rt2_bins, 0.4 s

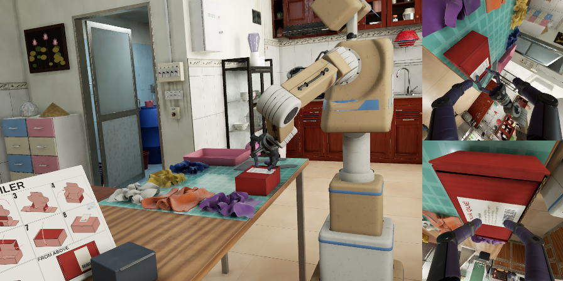R 394 -40 896, 14 50 -85, -98 -2 -18, 40, tips 0 -28 146, 0 28 147. L 344 138 992, 57 -70 -44, 62 1 79, 74, tips 0 45 146, 0 -45 146. Base. Camera -158 1495 1287, 46 -87 -16, -89 -45 -7

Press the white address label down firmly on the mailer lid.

0 128 128 120 128 128 128 175 128 128 128 128 128 128 128 128 128 128 128 128 105 128 128 128 128 128 128 128 128 128
